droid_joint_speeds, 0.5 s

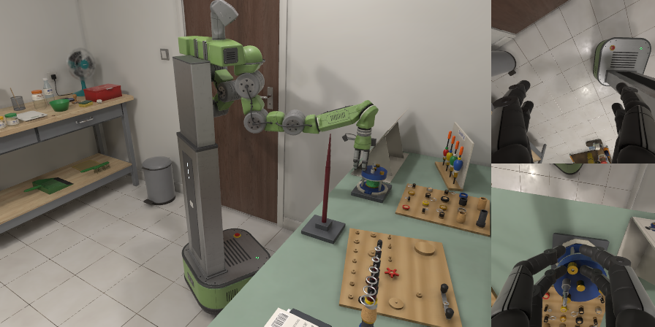R joints 43 10 68 32 54 -139 -27, 449 -539 129, 1 0 -100, 80 61 1, 20, tips 18 -18 146, 18 18 147, -18 18 146, -18 -18 146. L joints 99 -60 96 77 118 151 109, 37 472 124, 0 0 -100, 0 -100 0, 126, tips 18 74 147, 18 -74 147, -18 -74 147, -18 74 147. Torso joints 698. Base. Camera -688 -1599 820, 42 81 -41, 88 -48 -3

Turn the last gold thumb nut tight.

[0.05, 0.13, -0.35, 0.33, 0.19, -0.24, -1.43, 0.84, 0.000, 0.000, 0.000, 0.000, 0.000, 0.000, 0.000, 0.000, 0.000, 0.000, 0.000, 0.000, 0.00, 0.00, 0.00, 0.00, 0.01, -0.02, 0.01, 0.00, 0.000, 0.000, 0.000, 0.000, 0.000, 0.000, 0.000, 0.000, 0.000, 0.000, 0.000, 0.000, 0.002, 0.000, 0.000, 0.000]
